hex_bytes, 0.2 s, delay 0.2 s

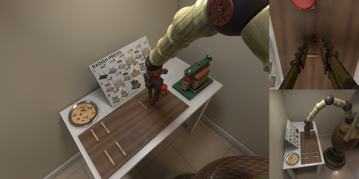R 50 721 509, -1 100 1, 66 1 -75, 30. Camera 801, -6 78 62, 100 8 0

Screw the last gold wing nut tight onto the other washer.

7FD80C8BC817801818C5D
